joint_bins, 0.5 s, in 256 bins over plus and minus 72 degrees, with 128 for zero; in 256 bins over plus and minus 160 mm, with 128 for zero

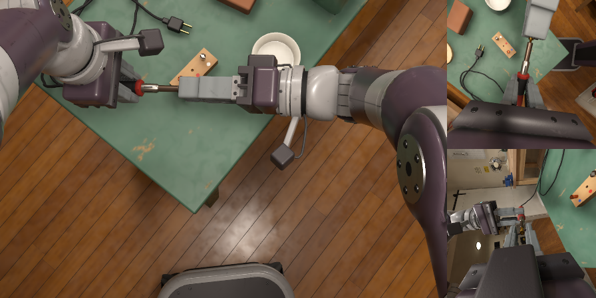R joints 2 65 24 72 -86 -75 102, 531 8 160, 19 96 -22, 8 -24 -97, 20. L joints -4 56 10 74 21 42 68, 548 97 143, -2 -24 -97, -98 18 -2, 19. Torso joints 878. Camera 339 -13 824, 16 -2 -99, -11 -99 0

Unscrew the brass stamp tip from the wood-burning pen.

128 132 118 137 129 129 228 54 128 128 128 128 128 128 128 0 128
